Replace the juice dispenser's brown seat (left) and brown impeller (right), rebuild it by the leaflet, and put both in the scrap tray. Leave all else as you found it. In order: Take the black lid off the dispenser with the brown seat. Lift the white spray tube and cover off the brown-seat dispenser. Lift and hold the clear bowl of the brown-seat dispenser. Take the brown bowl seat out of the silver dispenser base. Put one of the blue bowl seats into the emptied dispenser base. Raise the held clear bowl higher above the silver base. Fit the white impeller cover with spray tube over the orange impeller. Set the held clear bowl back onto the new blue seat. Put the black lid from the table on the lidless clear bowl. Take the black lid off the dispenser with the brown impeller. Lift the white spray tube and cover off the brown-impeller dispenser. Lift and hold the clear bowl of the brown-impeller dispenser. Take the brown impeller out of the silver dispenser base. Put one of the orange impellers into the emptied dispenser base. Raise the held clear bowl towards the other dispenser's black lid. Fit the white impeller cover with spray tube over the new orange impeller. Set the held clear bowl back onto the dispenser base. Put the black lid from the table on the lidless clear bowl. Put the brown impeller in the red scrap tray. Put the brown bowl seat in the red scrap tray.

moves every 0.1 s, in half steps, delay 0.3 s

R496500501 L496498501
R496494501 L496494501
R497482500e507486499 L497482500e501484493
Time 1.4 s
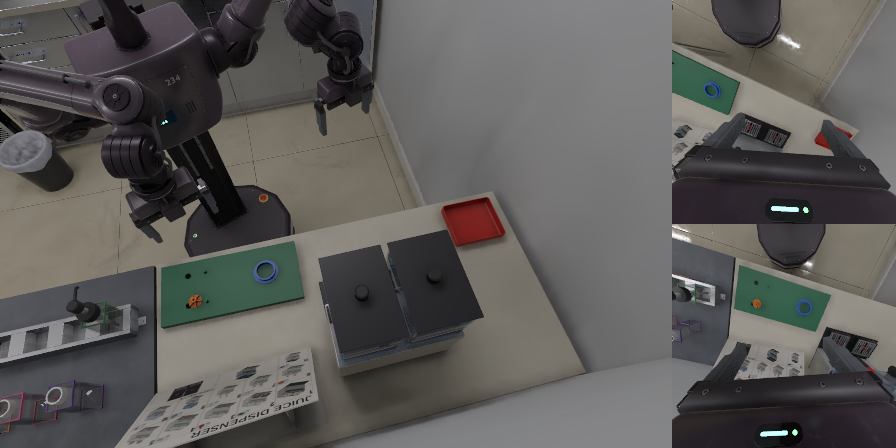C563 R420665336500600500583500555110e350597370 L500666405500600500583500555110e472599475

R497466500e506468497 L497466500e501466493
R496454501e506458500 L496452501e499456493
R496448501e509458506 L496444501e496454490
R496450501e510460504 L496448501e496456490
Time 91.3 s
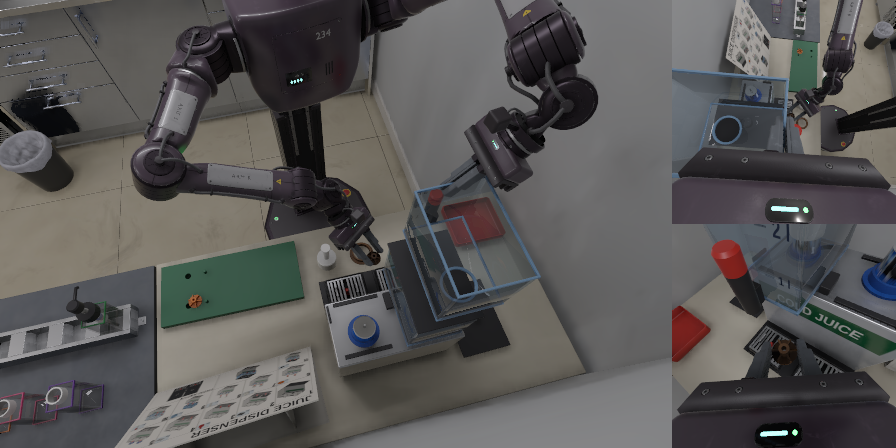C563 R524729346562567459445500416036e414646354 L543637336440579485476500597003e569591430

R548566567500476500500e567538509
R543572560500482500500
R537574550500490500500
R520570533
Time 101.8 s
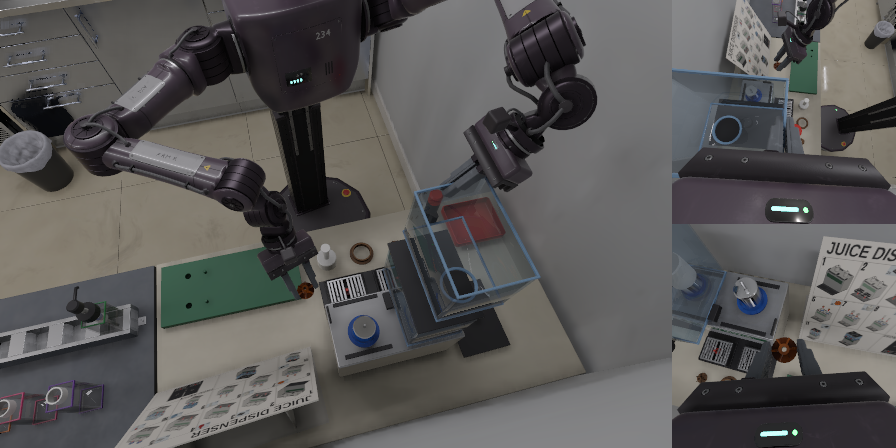C563 R486695310528583451413500450036e394631359 L543637336440579485476500597003e569591430

R577506440498506500500
R561514451498504500500
R542520466
R518514483
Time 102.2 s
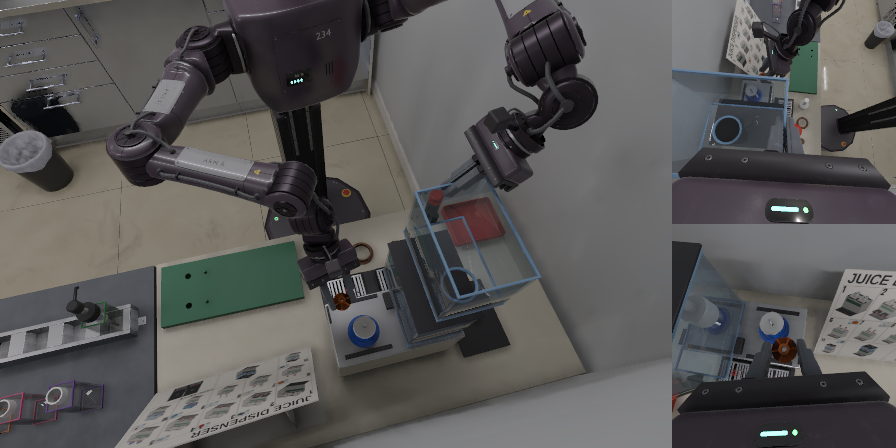C563 R503693299524583450410500456036e417630354 L543637336440579485476500597003e569591430

R501504496
hold
hold
hold
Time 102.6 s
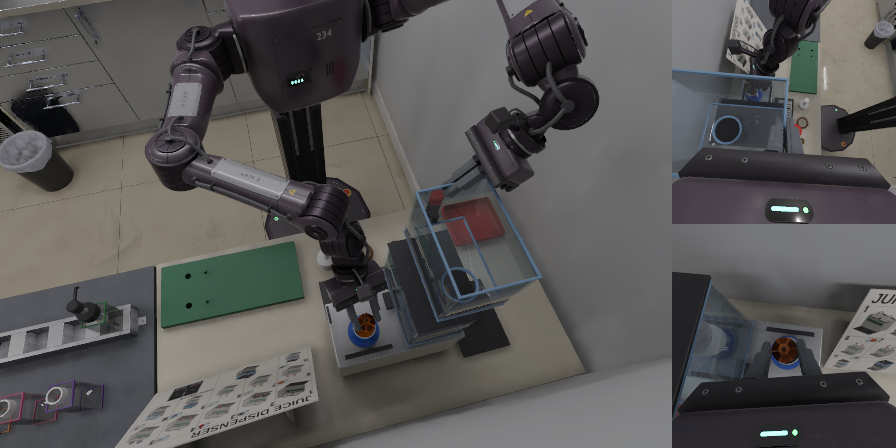C563 R511697292524583449410500457036e424632354 L544637336440579485476500597003e569591430

hold
hold
R495498503
R495498503
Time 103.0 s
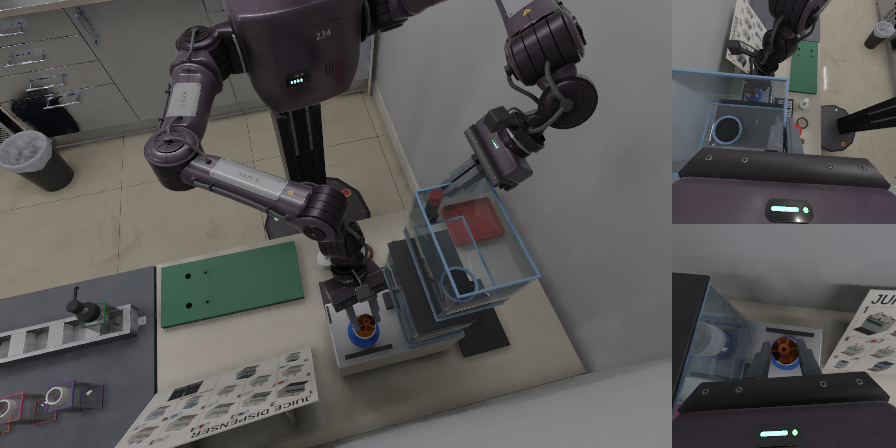C563 R511697292524583449410500457036e424632354 L543637336440579485476500597003e569591430

hold
hold
hold
R499514504
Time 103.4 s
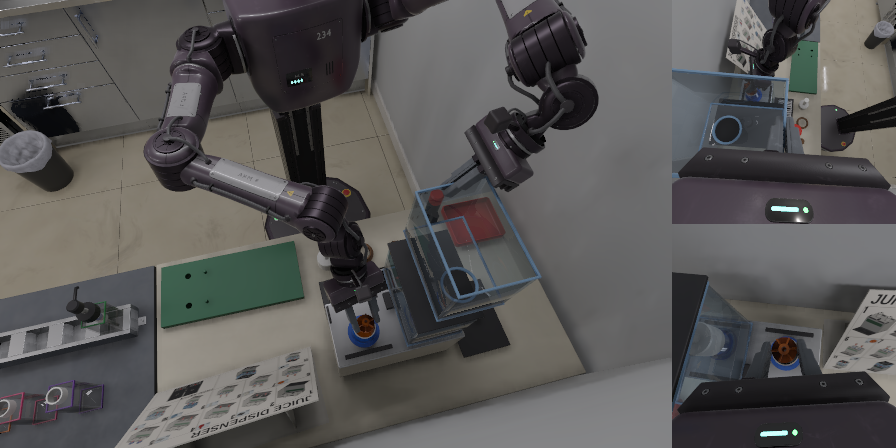C563 R510697292524583449410500457036e424632354 L543637336440579485476500597003e569591430

R497530505
R497536504
R497530504
R499518504
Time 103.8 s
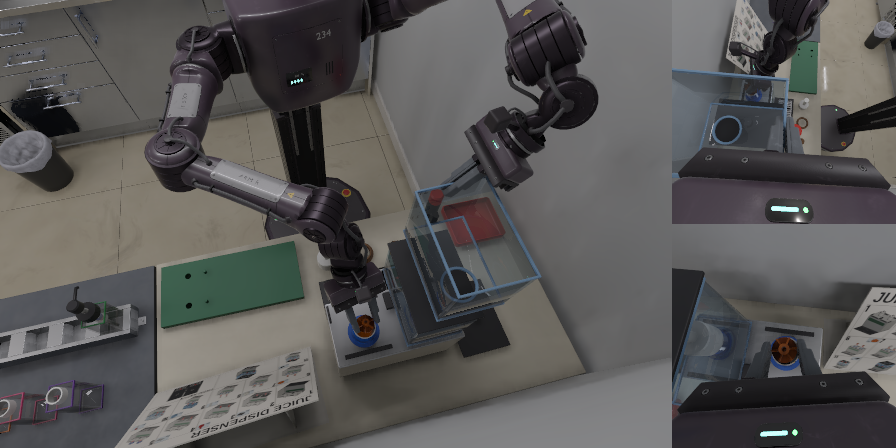C563 R511700292524583449410500457036e424633354 L543637336440579485476500597003e569591430

hold
hold
R497500504500500500518
hold
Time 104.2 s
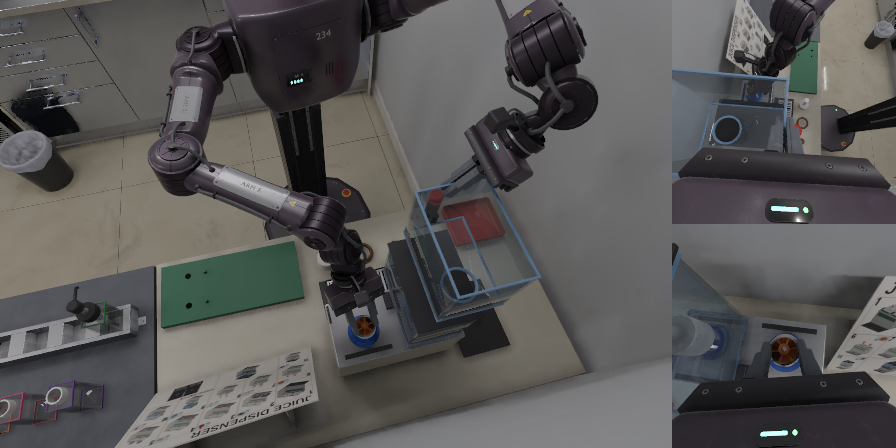C563 R510705292524583449410500457036e424636353 L543637336440579485476500597003e569591430

hold
hold
hold
hold
R496484507
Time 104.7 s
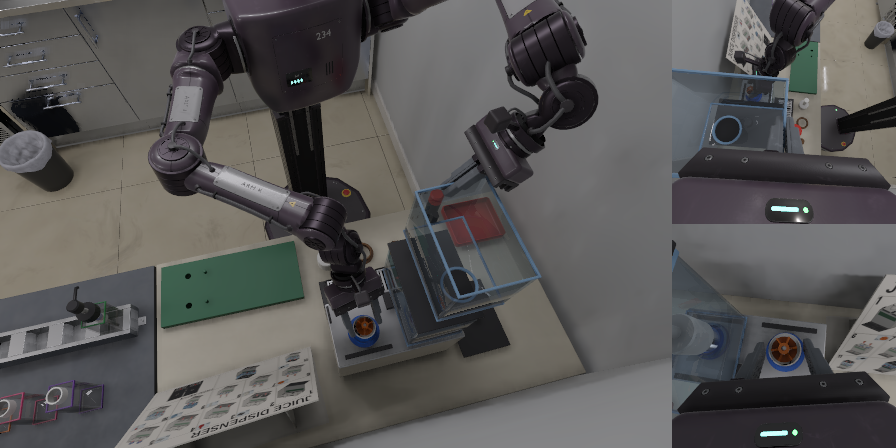C563 R510705292524583449410500457054e424636353 L543637336440579485476500597003e569591430

R492462519e498478500
R486456528
R483466535
R480488549498496498500
R475514562496492497500
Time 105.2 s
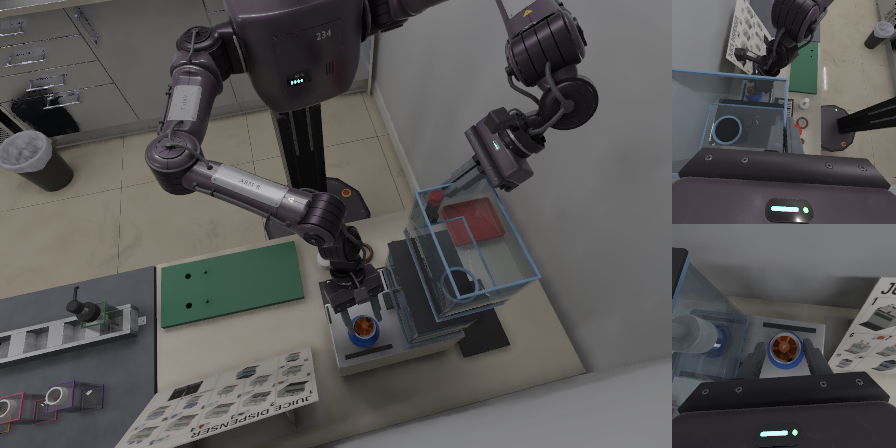C563 R510700295524583449410500457054e421632354 L543637336440579485476500597003e569591430

R473538572496486497500
R474552578495482495500
R473560582493482493526
R473562582491480492500
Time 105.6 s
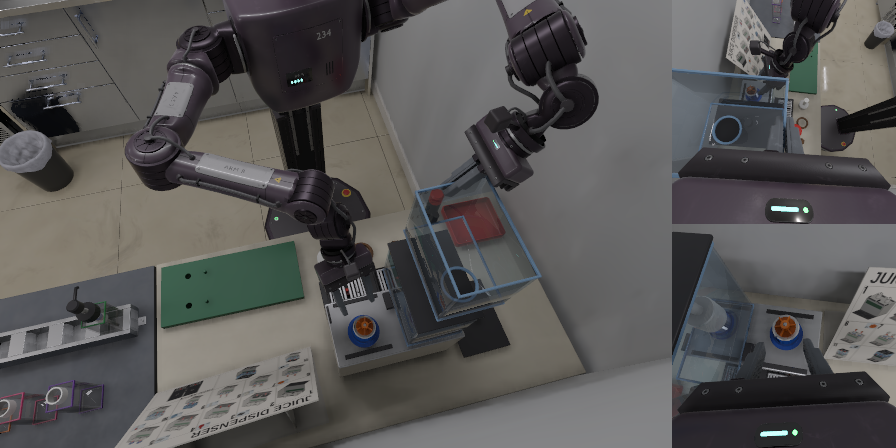C563 R505700306528581449412500453054e411634354 L543637336440579485476500597003e569591430

R473562582491478494500
R476562581493478493500e445526522
R476562581493480493500
R474564580491478492500
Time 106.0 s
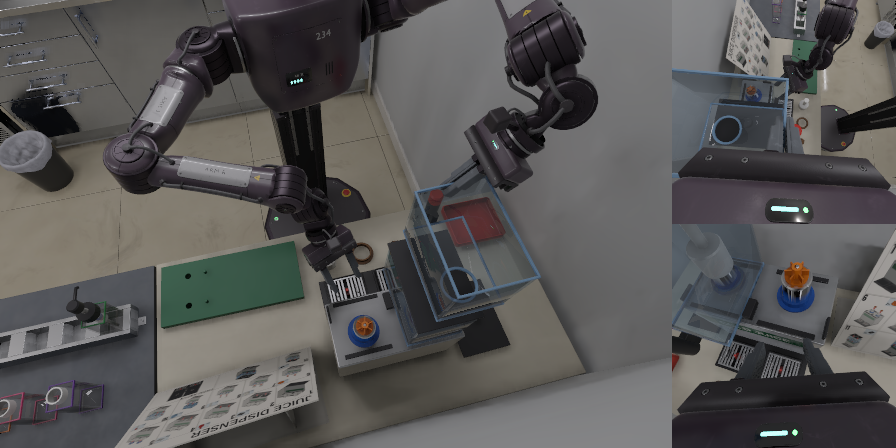C563 R498715326540576449421501439054e396641358 L543637336440579485476500597003e569591430

R472564580491478492500
R468562577491480492500
R461560572493482493500
R452558568493482493500e460536537
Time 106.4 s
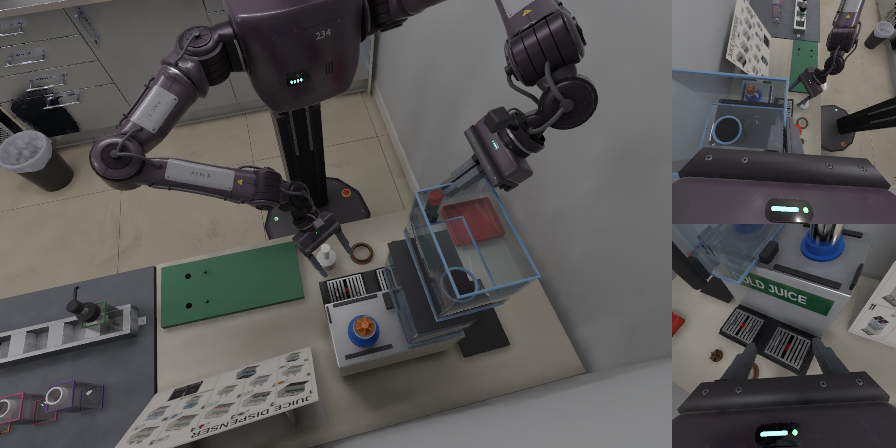C563 R494728342551572452431501428080e385648364 L543637336440579485476500597003e569591430

R450550557493486495500e458542545
R453540542495492497500
R468524526
R489510512
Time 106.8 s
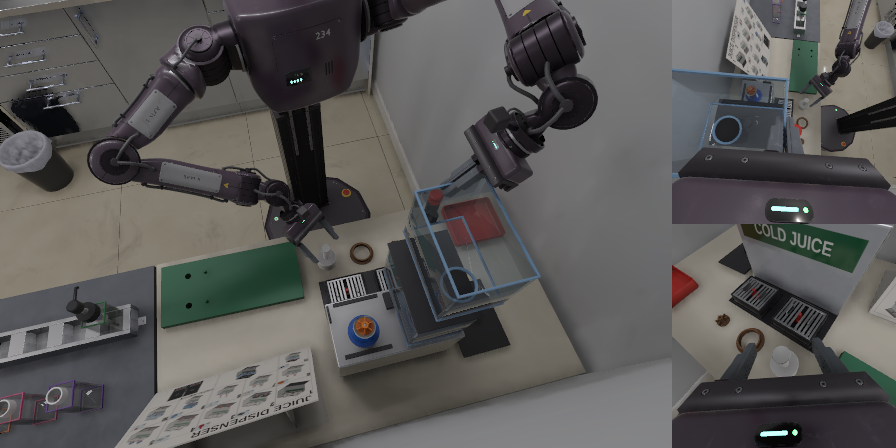C563 R484742357560567457441501419080e376656373 L543637336440579485476500597003e569591430

R499502504
hold
hold
hold
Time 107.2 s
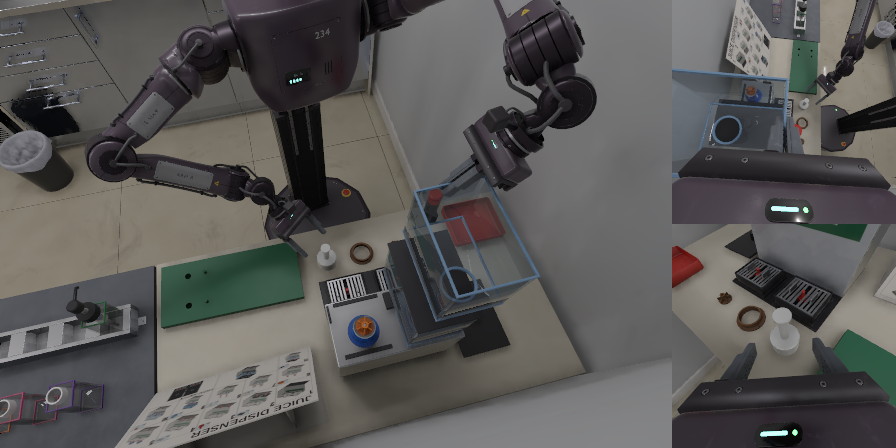C563 R478747362562566457443500418080e374657375 L543637336440579485476500597003e569591430

R511518494
R526536485
R530540484
R526538485500500500464
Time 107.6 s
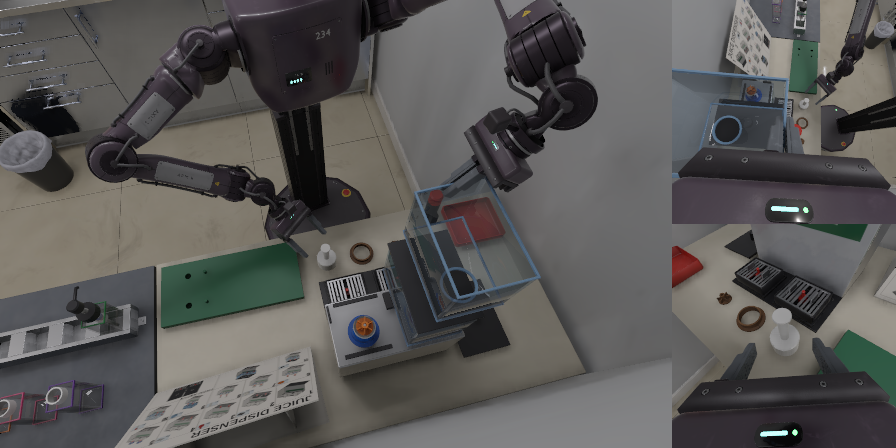C563 R479747361562566457443500418080e375658374 L543637336440579485476500597003e569591430

R521532486
R516528491
R509514498
R502502500
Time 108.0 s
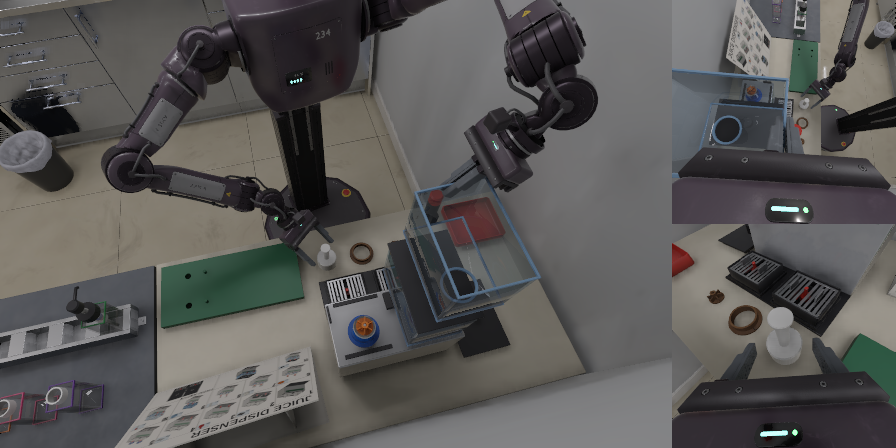C563 R485757357562566457443500418080e383664371 L543638336440579485476500597003e569591430

hold
R500498502
hold
hold
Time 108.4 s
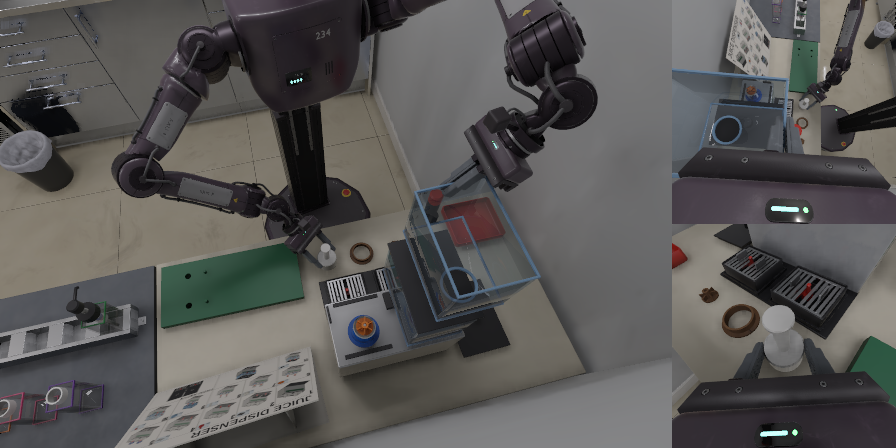C563 R487760356562566457443500418057e385666370 L543637336440579485476500597003e569591430

R500480502
R502460502
R513452498
R524452493
R543446480500504500500
R560440467500508500500
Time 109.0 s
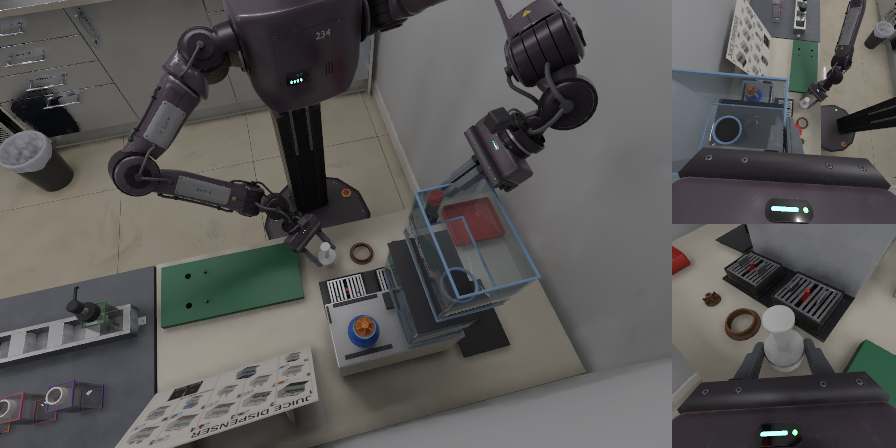C563 R487754356562566457443500418057e383663370 L543637336440579485476500597003e569591430

R558436455500512500500e538484471
R548430444500514500500e534478474
R536422442500516500500e529478479
R528418444500518500500
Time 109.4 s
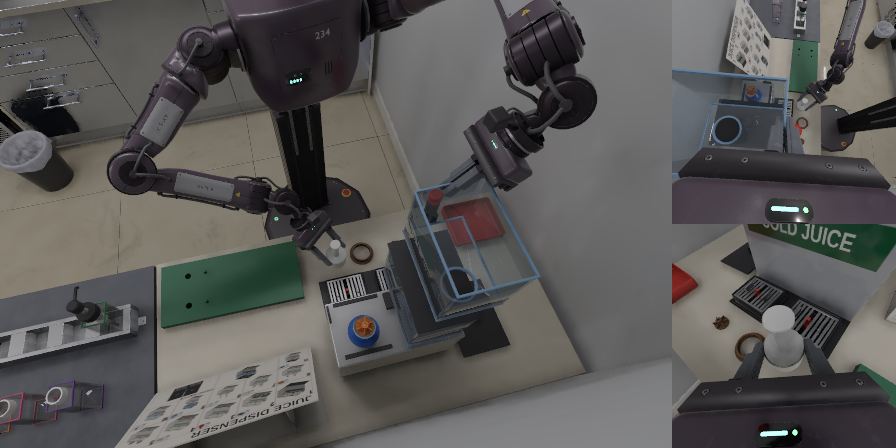C563 R498742350560566455440500420057e388659366 L543637336440579485476500597003e569591430

R520414449498518500500
R514412450498520500500
R512410451500520500500
R508410449502520500500
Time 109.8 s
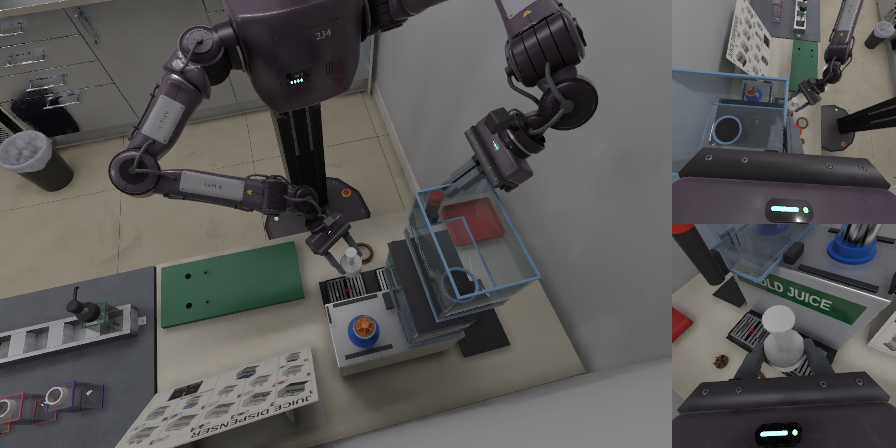C563 R506725336554565447430500429057e393655362 L543637336440579485476500597003e569591430

R505414444500520502500
R504420438500520502500
R506428430500520500500e548470483
R505438424500518500500
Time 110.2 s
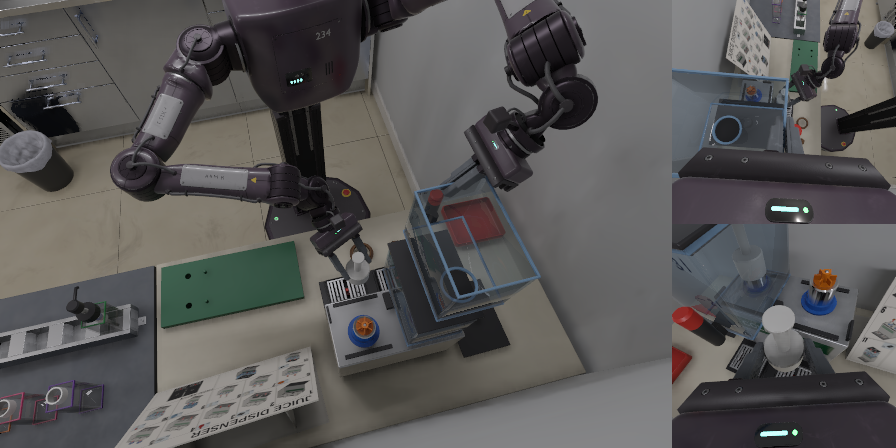C563 R508705324546565439420501440057e400650358 L543637336440579485476500597003e569591430

R504456417500516500500
R502476417500514500500
R502498431
R501512453498502500500
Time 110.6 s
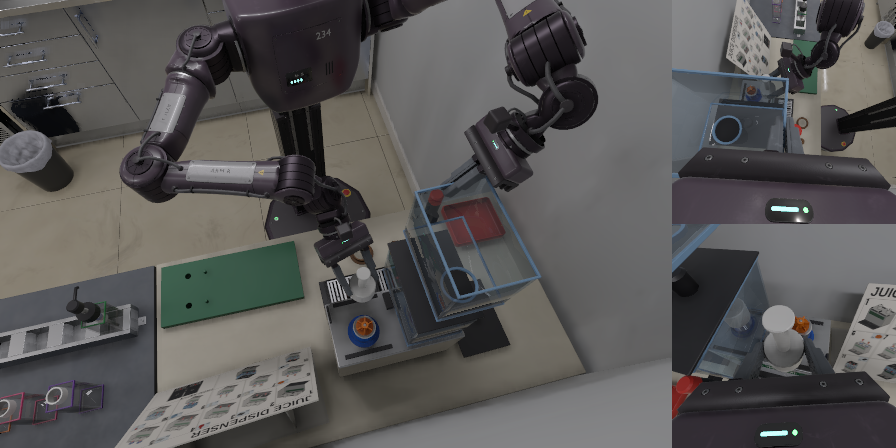C563 R510690304535566433411500454057e409645355 L543637336440579485476500597003e569591430

R498512479
R498502498
hold
hold
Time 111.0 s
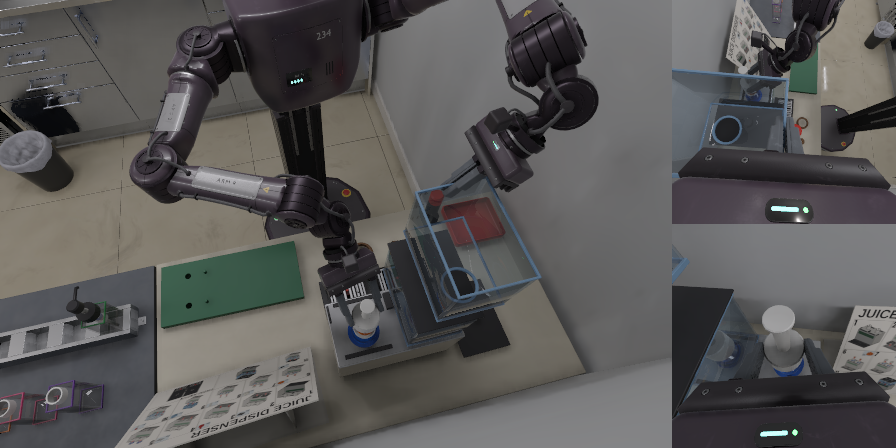C563 R510691293532566432410500457057e412645355 L543637336440579485476500597003e569591430

hold
hold
R498514502500502500500
R497528504
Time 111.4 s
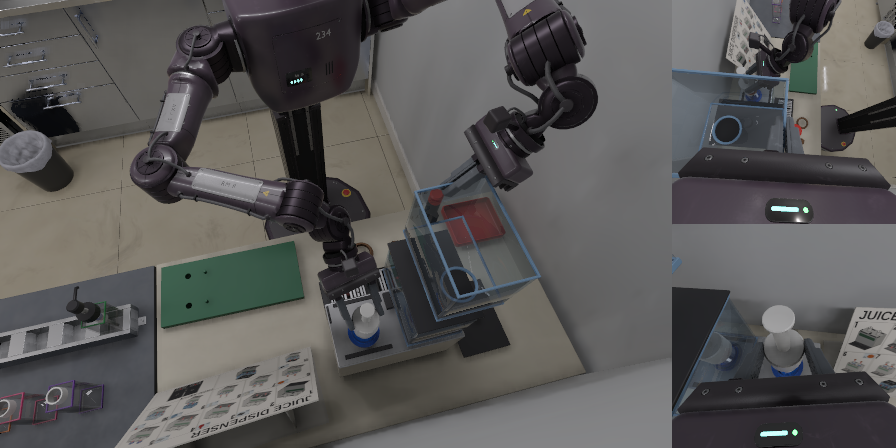C563 R510691293533565432410500457057e412645355 L543637336440579485476500597003e569591430

R499534504
R499534504
R499532504
R497528504
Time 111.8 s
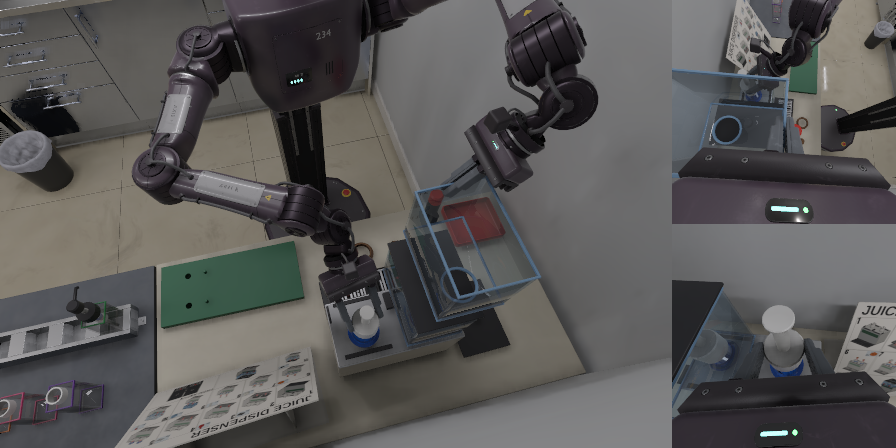C563 R510697292532566432409500458057e412647355 L543637336440579485476500597003e569591430

R497516504
hold
hold
hold
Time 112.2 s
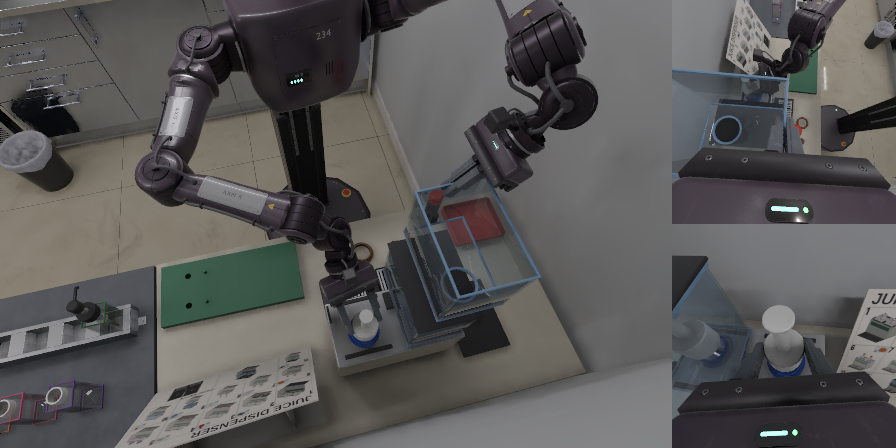C563 R510703293532565432409500458057e411649355 L543637336440579485476500597003e569591430

R500500502500500502518
hold
hold
hold
hold
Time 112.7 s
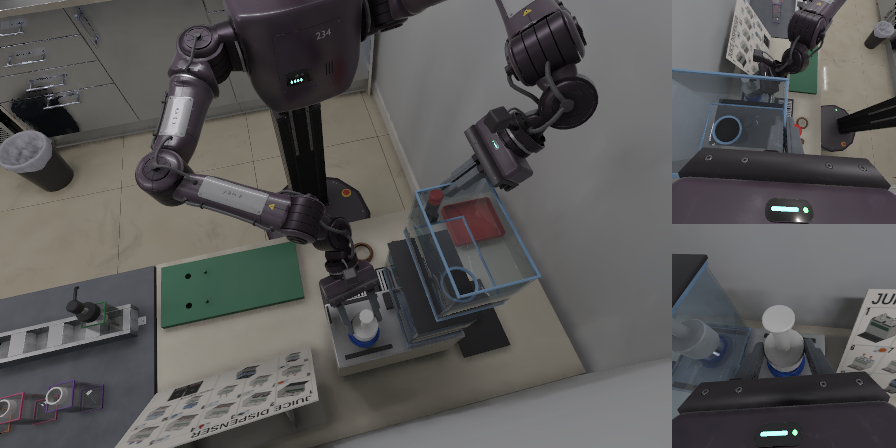C563 R510702293532565431409499458057e412649355 L543637336440579485476500597003e569591430

hold
R493484513
R487464526
R476452540
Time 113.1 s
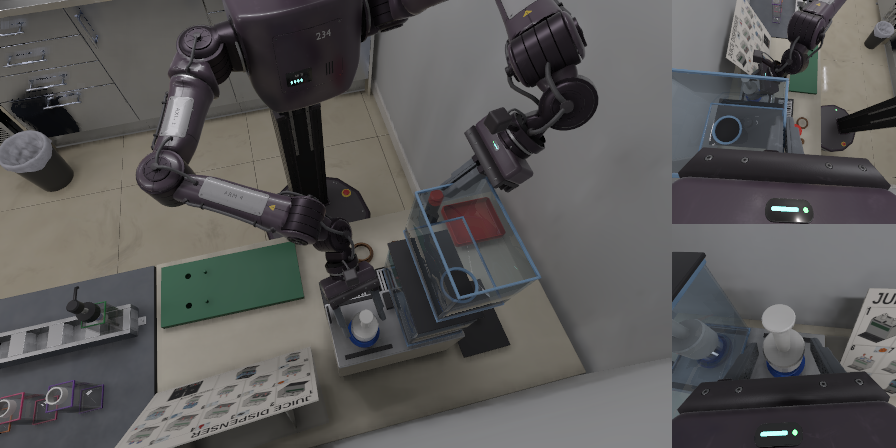C563 R510703292532566431409499458075e412649355 L543637336440579485476500597003e569591430

R460454549
R442470556500498500500 L484492501
R426486563502496500500 L456484493
R414506560502494500500 L425484485
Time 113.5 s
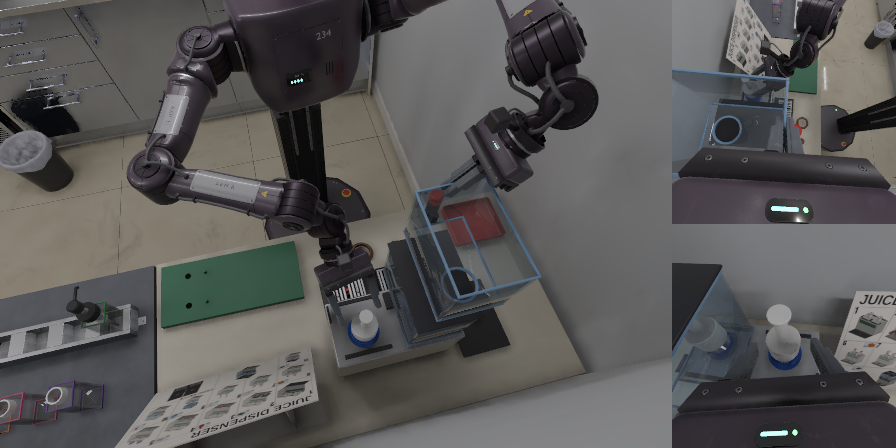C563 R505694300532565431409499458075e406647356 L543637336440579485476500597003e569591430

R408524553500494500500e405498544 L405490477
R407536547500494500500e401494554 L397500475
R410544543502492500500 L397508475
R414548540500492500500 L402518478
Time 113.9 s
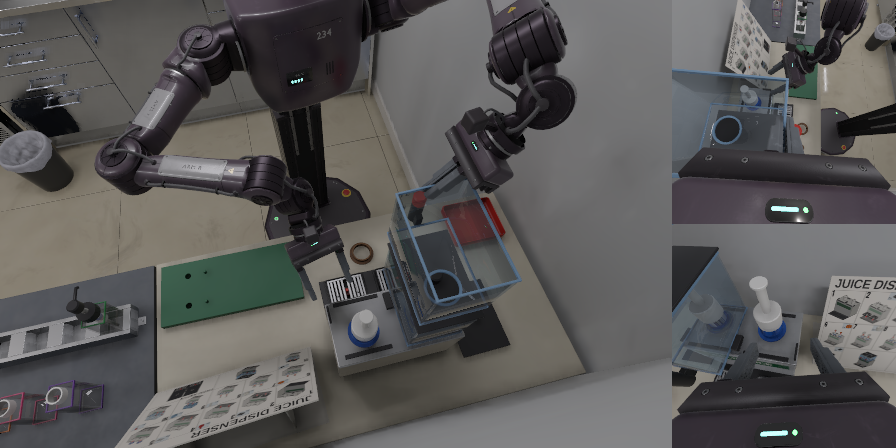C563 R487695313535565433411499454075e386646363 L529635332441579485476500597003e565591426

R417548538500492500500 L412526480
R415548538500494500500 L434538485
R415548536500494500500 L461548492494502501500
R415546536500494500500 L484560499
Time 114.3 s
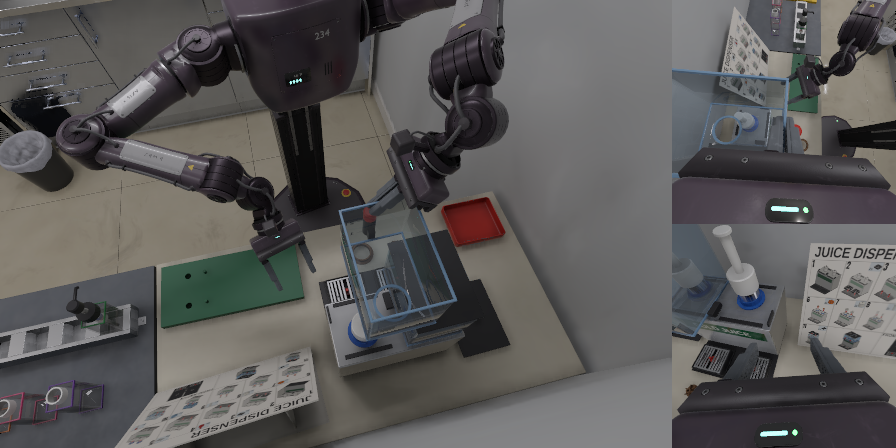C563 R465707322539566435414500448075e365644380 L504641326441579485476500597003e559595419

R415544536 L500572502
R424540534498496498500 L504574503
R439532529 L504566503
R457520520500500500500 L504542503
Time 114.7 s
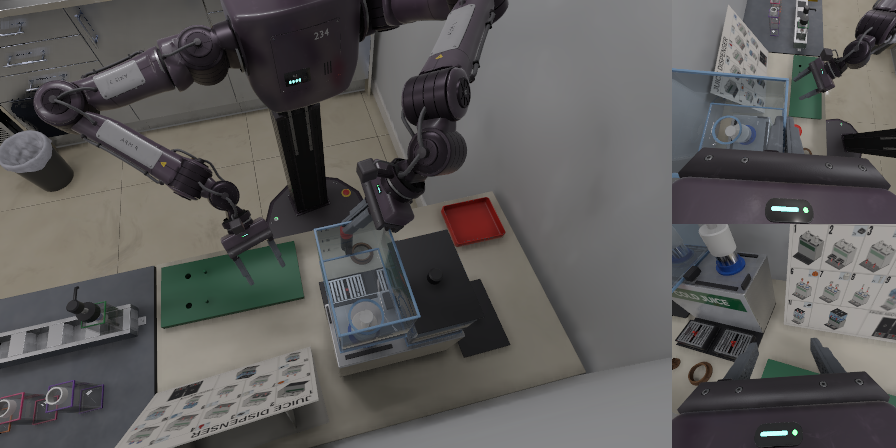C563 R448717329540566437416500446075e354638399 L500654325440579485477501597003e561602415

L501514504
L501498504
hold
hold
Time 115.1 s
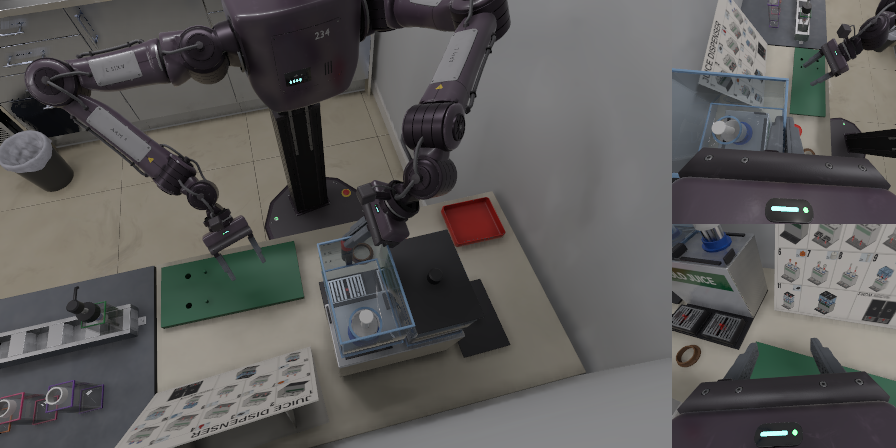C563 R438722333542566437416500445075e351634405 L500665325440579485477501597003e563607414

hold
hold
R503498505
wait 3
L503506507498500500500
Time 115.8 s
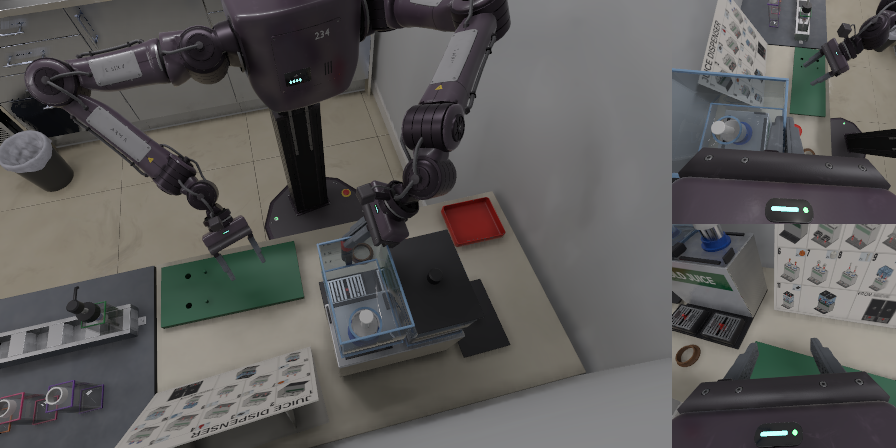C563 R439722333542566437416500445075e351634405 L500665325440579485477501597003e563607414

L505518507
L505528507498500502500
L503534505
L503542505
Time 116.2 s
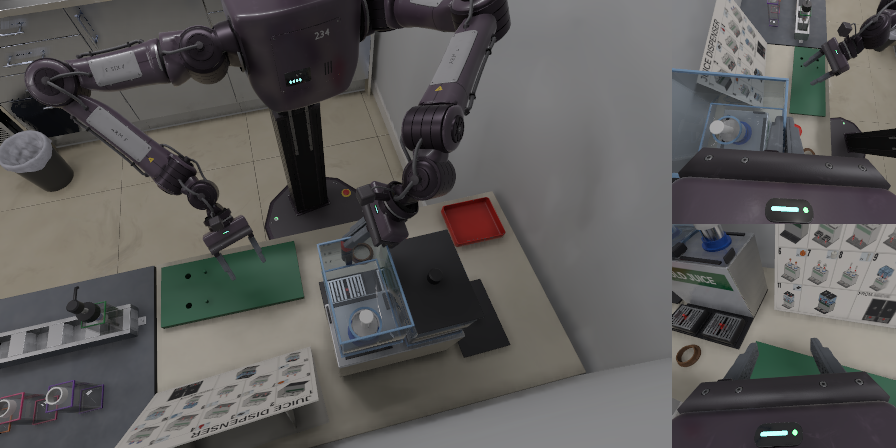C563 R439722333542566437416500445075e351634405 L501668325440579485477501597003e564608414

L504542501498500500500
L505522493506500501500
L506498481514500503500
L507490475516500503500
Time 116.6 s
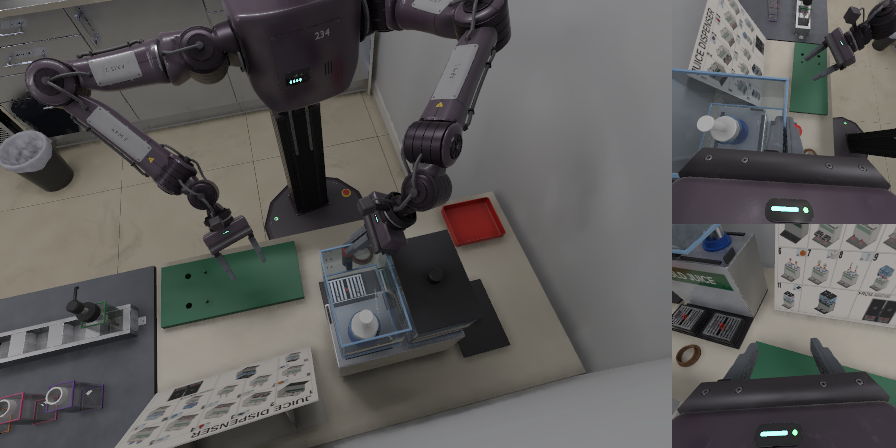C563 R439722333542566437416500445075e351634405 L501678325439578487477499597003e565612412

L507490475514498503500
L505494487506498501500
L504500501
L504502513
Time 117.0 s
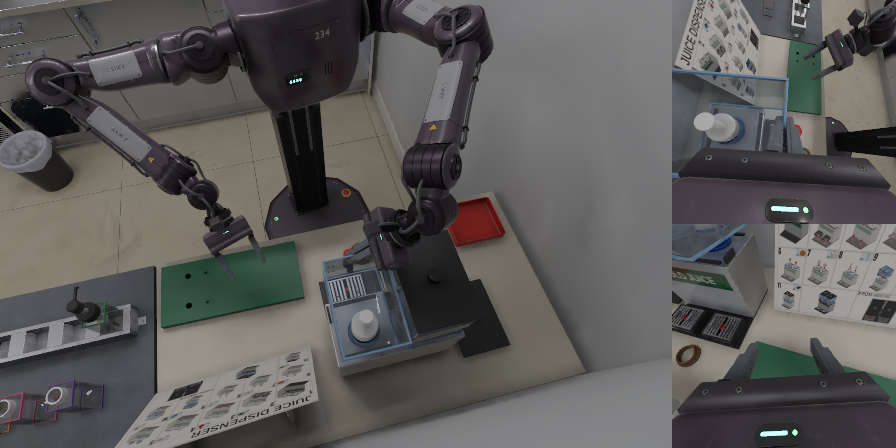C563 R438722333542566437416500445075e351634405 L502677320437578497477485596003e553614405

L500500518
L499500516496500501500
L500504512494500499500
R500498502 L499514516491500496500
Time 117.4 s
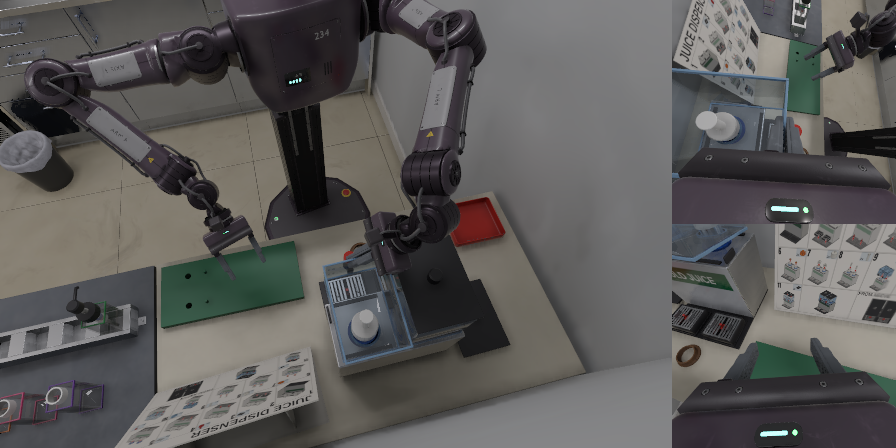C563 R439722333542566437416500445075e351634405 L502678321437578497477485596003e554615406

L498522520484500497500e533518511
L498526522482500496500e538522514
L500524518482500496500
L502514513
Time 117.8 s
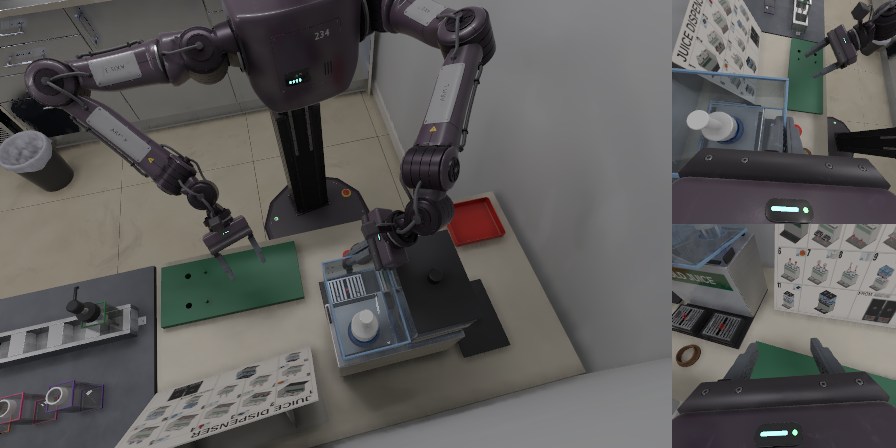C563 R438722333542566437416500445075e351634405 L501682323439579491477493597003e561616408

L501502506496500499500
hold
hold
L502498502500500500518
